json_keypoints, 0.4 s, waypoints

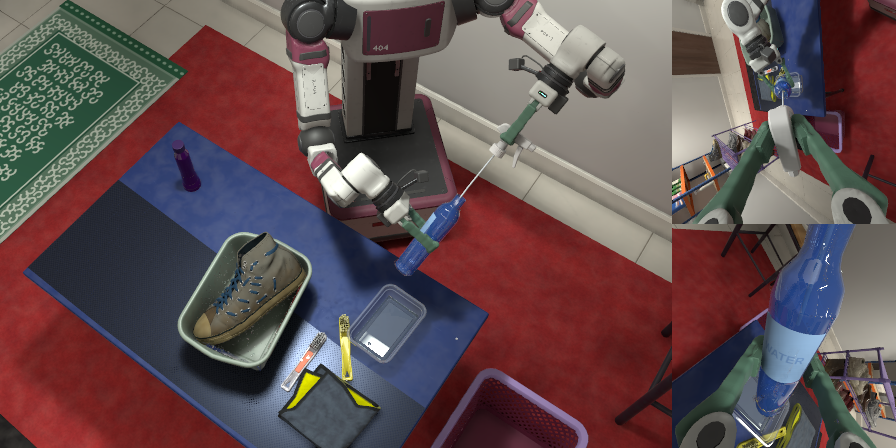R 545 -17 222, 58 61 -54, 78 -23 58, 40. L 441 153 418, 36 -61 -71, -60 43 -68, 19. Camera 1237 -305 1570, -49 6 -87, 16 99 -2
{"right": {"points": [475.1, -89.9, 286.3, 521.8, -9.7, 204.5, 568.6, -23.6, 239.7]}, "left": {"points": [397.6, 226.7, 503.0, 428.8, 161.9, 405.0, 452.3, 144.8, 431.6]}}

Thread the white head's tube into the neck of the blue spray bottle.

{"right": {"points": [466.4, -74.6, 304.6, 515.8, 4.9, 225.0, 556.8, -7.3, 255.7]}, "left": {"points": [422.6, 185.0, 456.3, 459.8, 116.2, 364.6, 472.1, 107.4, 378.5]}}
